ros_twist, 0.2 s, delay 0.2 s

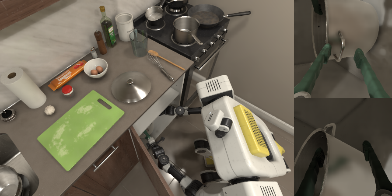R 622 -530 145, 85 -32 -41, -52 -60 -61, 92. L 640 -283 161, 36 -81 -47, -20 43 -88, 56. Camera 589 347 1622, 1 -57 -82, -100 6 -5

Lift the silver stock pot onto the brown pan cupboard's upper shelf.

right_twist: {linear: {x: 0.000, y: 0.000, z: 0.000}, angular: {x: 0.00, y: 0.00, z: 0.00}}
right_gripper: {position: 0.048}
left_twist: {linear: {x: 0.002, y: 0.002, z: 0.000}, angular: {x: 0.00, y: 0.00, z: 0.00}}
left_gripper: {position: 0.016}
